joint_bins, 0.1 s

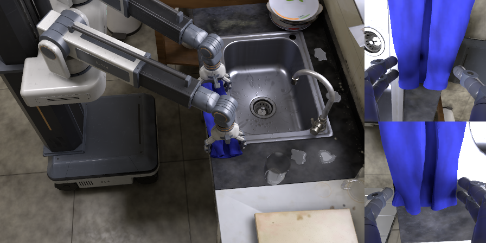R joints 31 84 158 2 -81 -37, 556 -470 820, 6 0 -100, 99 8 6, 102, tips 0 -61 146, 12 58 147, -12 58 147. L joints -39 85 200 -2 -82 44, 542 -222 823, 6 0 -100, -100 -8 -6, 86, tips 0 53 146, 12 -50 147, -12 -50 147. Torso joints 616. Camera 390 -1178 2164, 1 52 -85, 100 -8 -3

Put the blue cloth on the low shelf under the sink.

128 128 128 128 128 128 176 128 130 128 128 126 128 128 126 128 128 128 128 128 128 128 145 128 128 128 128 130 128 128 130 128 128
